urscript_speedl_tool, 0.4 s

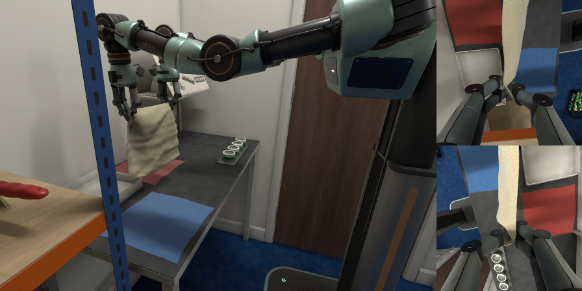R -173 164 862, 4 99 -13, -88 10 46, 0, tips 0 -5 144, 12 1 147, -12 0 147. L -262 164 703, 5 99 9, 88 0 -48, 0, tips 0 1 145, 12 -5 147, -12 -1 145. Base. Camera 1216, 1 34 94, 100 -3 0

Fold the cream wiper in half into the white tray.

speedl(in_tool([0.000, 0.000, 0.000, 0.00, 0.00, 0.00]), a=5) # right
rq_move(255) # right
set_thumb([0.000, 0.000, 0.000]) # right
set_index([0.000, 0.000, 0.000]) # right
set_middle([0.000, 0.000, 0.000]) # right
speedl(in_tool([0.000, 0.000, 0.000, 0.00, 0.00, 0.00]), a=5) # left
rq_move(255) # left
set_thumb([0.000, 0.000, 0.000]) # left
set_index([0.000, 0.000, 0.000]) # left
set_middle([0.000, 0.000, 0.000]) # left
set_base([0.000, 0.000, 0.000])
